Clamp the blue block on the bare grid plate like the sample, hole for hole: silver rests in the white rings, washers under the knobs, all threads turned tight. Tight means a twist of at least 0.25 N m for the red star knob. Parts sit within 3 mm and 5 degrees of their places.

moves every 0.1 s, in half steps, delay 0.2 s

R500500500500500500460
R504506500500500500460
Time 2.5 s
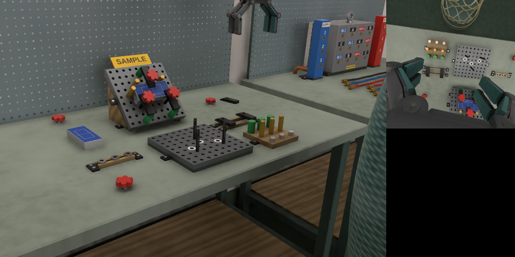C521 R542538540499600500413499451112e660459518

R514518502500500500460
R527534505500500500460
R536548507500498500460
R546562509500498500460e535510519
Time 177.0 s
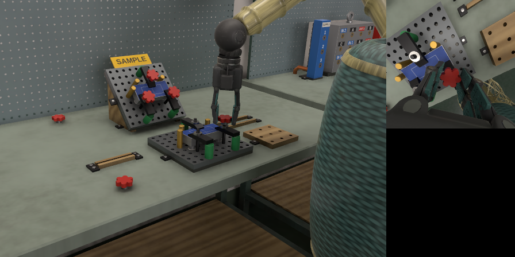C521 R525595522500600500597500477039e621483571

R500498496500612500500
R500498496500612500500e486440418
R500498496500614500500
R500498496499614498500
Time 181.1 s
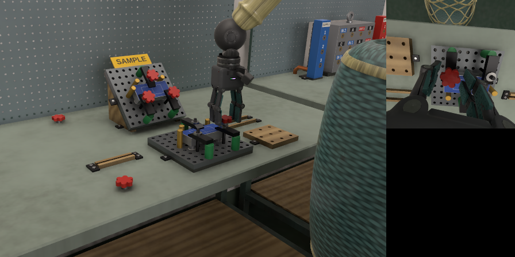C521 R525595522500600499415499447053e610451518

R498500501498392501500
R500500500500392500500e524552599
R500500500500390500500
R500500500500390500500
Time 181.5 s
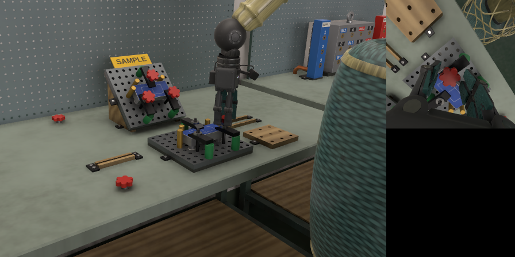C521 R525595522500600499482499402053e616459539

R499500498500390500500e515560584
R499502498500392500500
R500502500498392501500
R500500500500390500500e509564566
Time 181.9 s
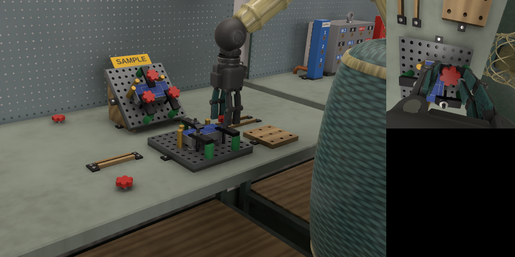C521 R525595521500600500561500421053e620472559

R500500500500390500500
R500502500500398500460
R499502498500436500460e502536528
R499500498500486500460
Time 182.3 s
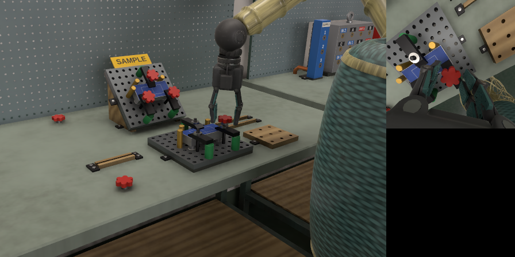C521 R525595522500600499600500492053e622485573

R499500498500544500490
R499500498500590500490e495452460
R499500498500608500490
R499500498500612500500
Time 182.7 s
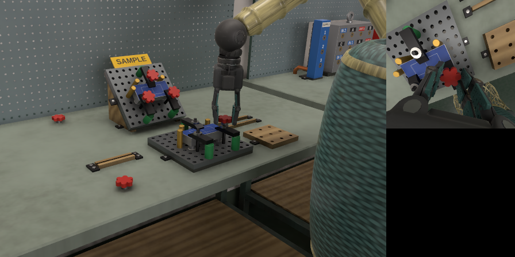C521 R525595522500600500599500487039e622487574

R499500498500612500500e491440434
R499500498499610498500
R501500497499612498500
R501500497499612498500e481440416
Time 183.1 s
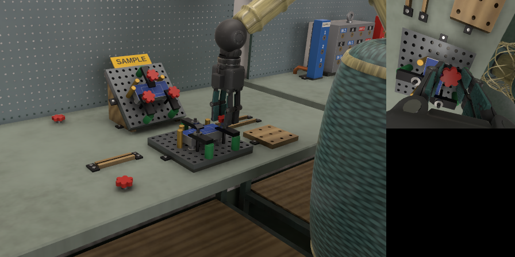C521 R525595522499600499565500424039e620475562

R501500497501610497500
R501500497499610498500e476450410
R503500496499612498500
R503500496499610498500
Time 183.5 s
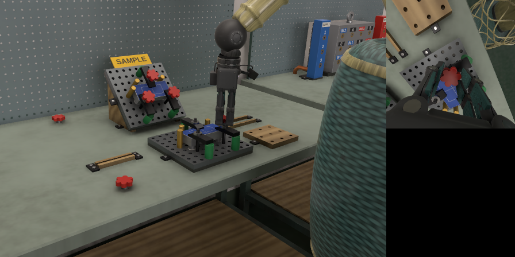C521 R525595522499600500477499403039e617462544

R502500495499610498500e473466404
R502500495499610498500
R504500494499608498500
R504498494499604498500
